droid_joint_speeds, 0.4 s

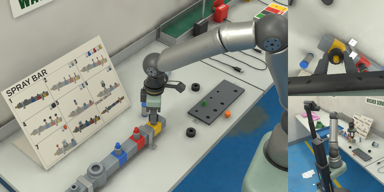R joints -39 21 -24 106 10 55 165, 488 161 95, 0 0 -100, -43 90 0, 33. Torso joints 461. Base. Camera 47 1017 1047, 36 -65 -67, -87 -49 0

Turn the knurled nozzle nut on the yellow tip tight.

[0.00, 0.00, 0.00, 0.00, 0.00, -0.01, 0.00, 0.52, 0.000, 0.000, 0.000, 0.000]
